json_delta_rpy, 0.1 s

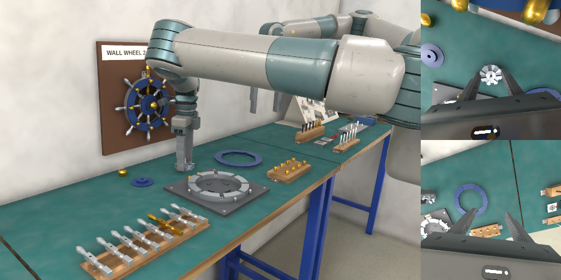R 607 -177 958, 0 0 -100, -36 -93 0, 87. L 703 119 795, 0 0 -100, 47 -88 0, 60. Base. Camera -37 809 1186, 65 -71 -29, -73 -68 4

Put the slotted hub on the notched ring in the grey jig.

{"left": {"position": {"x": -5.1, "y": 1.3, "z": 7.6}, "rotation": {"roll": 0.0, "pitch": 0.1, "yaw": -0.8}, "grip": 0.39}}
